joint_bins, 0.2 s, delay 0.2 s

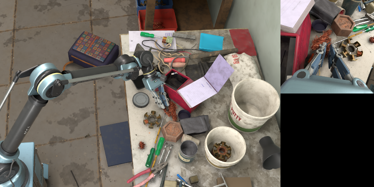R joints -32 39 120 -44 90 -89, 1024 269 33, 36 -59 -72, -85 -52 0, 14. Camera 736 -712 1748, 9 52 -85, 99 -10 4

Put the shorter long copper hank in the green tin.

128 119 130 129 113 112 17
